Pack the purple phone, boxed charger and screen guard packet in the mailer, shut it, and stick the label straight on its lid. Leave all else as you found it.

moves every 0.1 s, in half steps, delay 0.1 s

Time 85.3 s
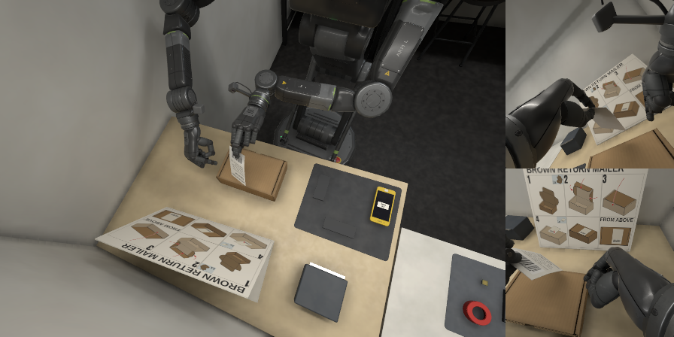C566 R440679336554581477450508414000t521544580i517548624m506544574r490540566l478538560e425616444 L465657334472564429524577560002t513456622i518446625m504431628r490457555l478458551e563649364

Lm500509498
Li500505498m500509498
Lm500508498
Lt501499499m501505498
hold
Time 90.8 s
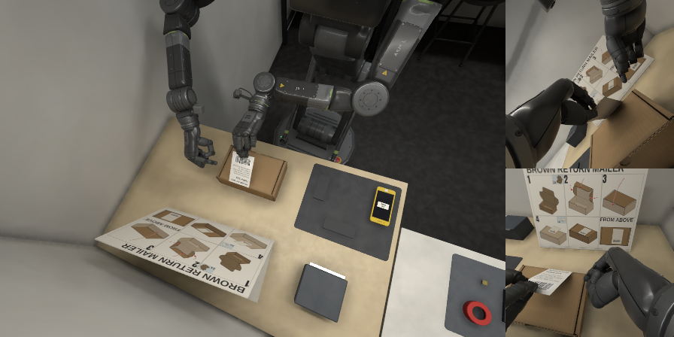C566 R440679336554581477450508414000t521544580i517548624m506544574r490540566l478538560e425616444 L468673339493575435550560563000t517460625i522446625m505451622r490457555l478458551e562650367

L510526520
L511526518
L510526520
L511526518
L509524518
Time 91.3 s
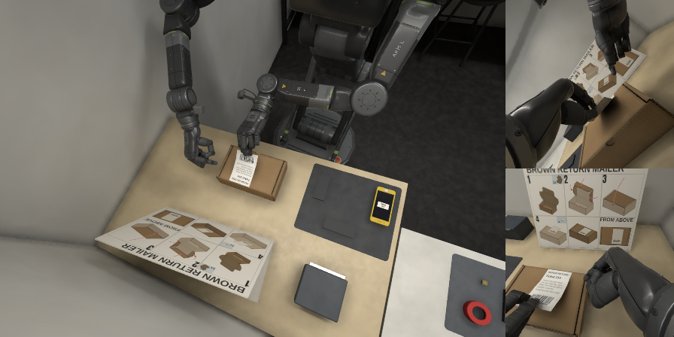C566 R440679336554581477450508414000t521544580i517548624m506544574r490540566l478538560e425616444 L470679343492575435550560563000t517460625i522446625m505451622r490457555l478458551e563652368

L506514511
hold
hold
L504498501
hold
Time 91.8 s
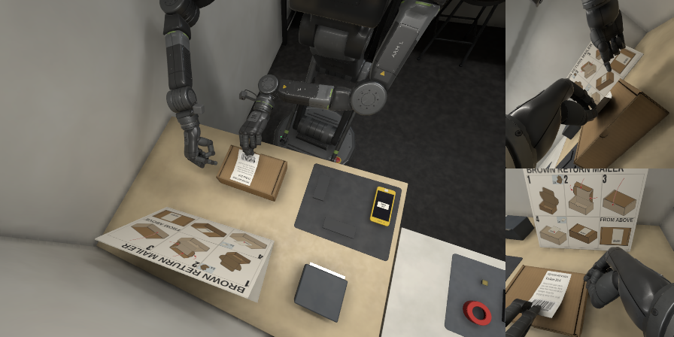C566 R440679336554581477450508414000t521544580i517548624m506544574r490540566l478538560e425616444 L470682345493575435550560563000t517460625i522446625m505451622r490457555l478458551e563654370

R520504494
R547514477
R570522465
R577526460
R570526465
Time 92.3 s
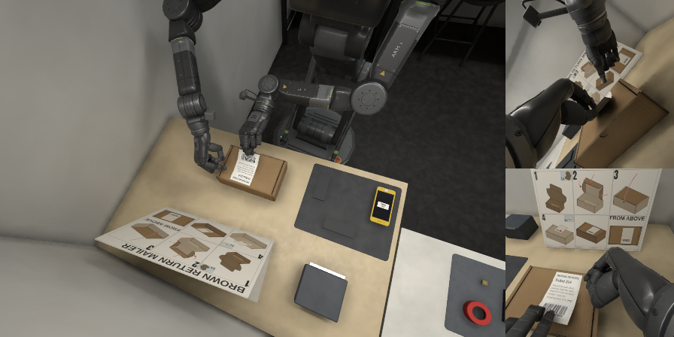C566 R450682331554581477451509414000t521544580i517548624m506544574r490540566l478538560e427617439 L471682345492575435550560563000t517460625i522446625m505451622r490457555l478458551e563654370

R558526473
R540524485e520512473 L502498502
R523522496
R511516506
R511508516
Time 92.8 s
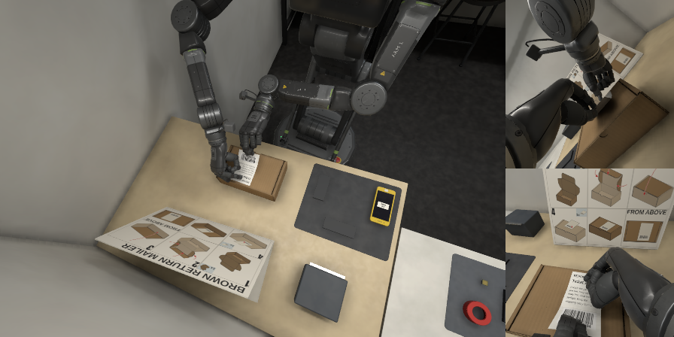C566 R460689326554581477450508414000t521544580i517547624m506544574r490540566l478538560e433622431 L471682345493575435550560563000t517460625i522446625m505451622r490457555l478458551e563654370

R511504525
R513504527i500499500
R510506522
Ri500499500
Ri500501500
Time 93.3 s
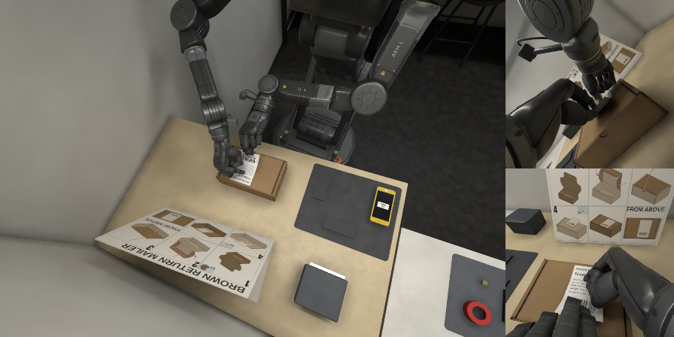C566 R462689330554581476450508414000t521544580i517547624m506544574r490540566l478538560e431623435 L471682345493575435550560563000t517460625i522446625m505451622r490457555l478458551e563654370

hold
hold
R505508505i499503501 Lt499500499i499501499m500498501
R505510505i499504501 Lt501500500i500501500m500501500
Lt500501500i500499500m500499500
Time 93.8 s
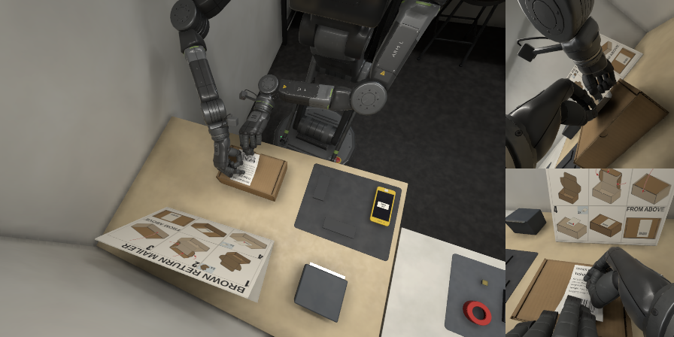C566 R462689330554581476450508414000t521544580i517547624m506544574r490540566l478538560e431623435 L471682345492575435550560563000t517461625i522446625m505450622r490457555l478458551e563654370

Ri500501501 Lt500501500i500498500m500499500
Ri499506502 Lt500502500i500497500m500497500
Ri499504502 L504498503t500503500i500496500m500496500
Ri499503501 L506502513t499510499i501492500m500489501r500502504l500501503
R503508505i499504501 L512506523t498511499i501494500m501490503
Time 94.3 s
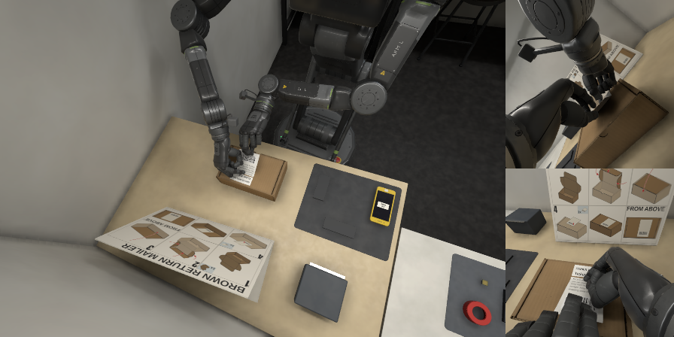C566 R462689330554581476450508414000t521544580i518545623m506544574r490540566l478538560e431623435 L471683346493575435550560563006t518465625i522441625m505445622r490458556l478458551e563654371

Ri499503501 L531504506t497510499r500502507l501502506
Ri499506502 L553500480t497507499i501499500m501497502l500501503e548502473
Ri499507502 L562500457t496504499r500500504l500500503e558496463
Ri499506502 L554504452r500500502l500500502e552494465
Ri498507502 L537512458t498500500m500499500r500500502
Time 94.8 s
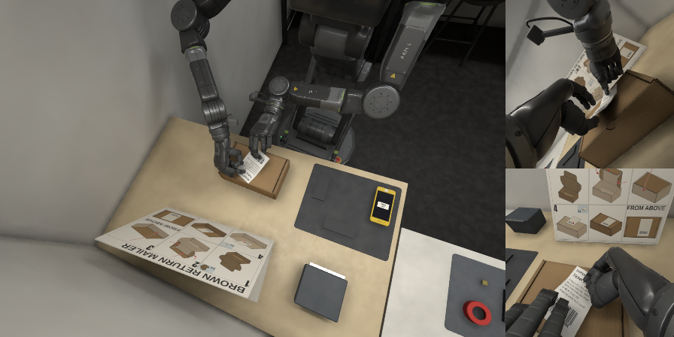C566 R463690330554581476450508414000t521544580i518545623m506544574r490540566l478538560e431623435 L480684342492575435550560563021t515474623i523437625m506438625r490459564l478460557e571655367

Ri498507503 L522518472t498499501r500500502
Ri500501501 L509522487t499498501l501500501
R500508508i499503501 L505524495t500497501
R507506524i499500500 L502516502t502497500
R516506542i499500500 Lt503500501l500501501
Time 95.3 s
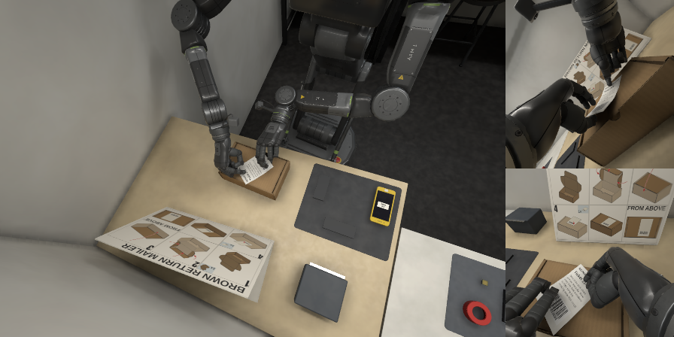C566 R463690331554581476450508414000t521544580i517547624m506544574r490540566l478538560e431623436 L484688337492575435549560563015t511467623i523437625m506437625r490459566l479460559e577655365

R520508551i501496499 Lt505503502
R520506553i500498499 L500506498t505505502
R520504553i501497498e486504540 Lt506506502
R517502550i500497499e486500538 Lt506507502
R498500540i500498500e487496534 Lt507508502
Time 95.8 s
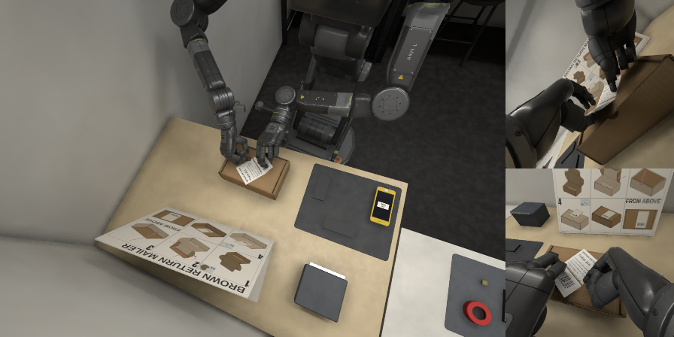C566 R467691343554581477450508414000t521544580i518542622m506544574r490540566l478538560e428626445 L484688337493575435550560563013t512465623i523437625m506437625r490459566l478461560e577655365

R478498526i499504502 Lt508509502
R465498491i499505502
R462498456i500502501 Lt508510502
R467498432 Lt509510503
R470498425i499504501 Lt509511503
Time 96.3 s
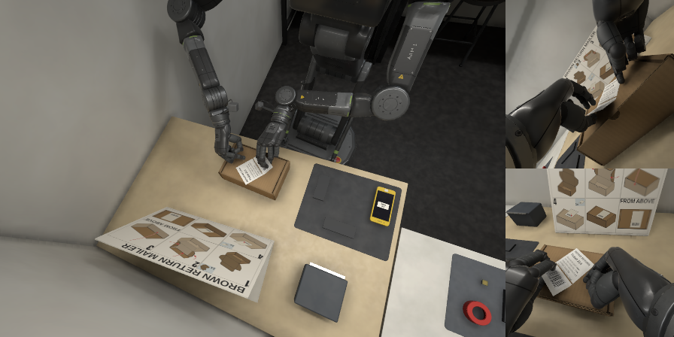C566 R461690342554581477450508414000t521544580i518544623m506544574r490540566l478538560e426623447 L484688337493575434549560563014t513467623i523437625m506437625r490459566l478461560e577655365

R480496427i499505502
R493496433 Lt510512502
R525498448e529500449
R551500467i499506502e524504462 Lt510512502
R558502503i499505502 Lt510513502
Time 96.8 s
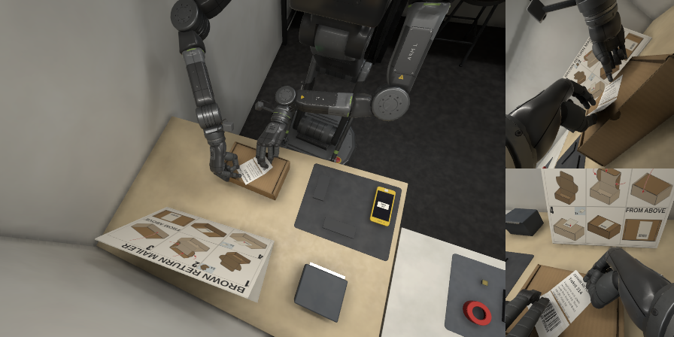C566 R462689325554581477450508414000t521544580i517549625m506544574r490540566l478538560e434621429 L484688336493575434549560563016t513468624i523437625m506437625r490459566l478461560e577655365

R553508539i499502501 Lt511513502
R552512565502498498500i500499500
R548514579i500497499
R535512580i500499500 Lt511513503
R530512575
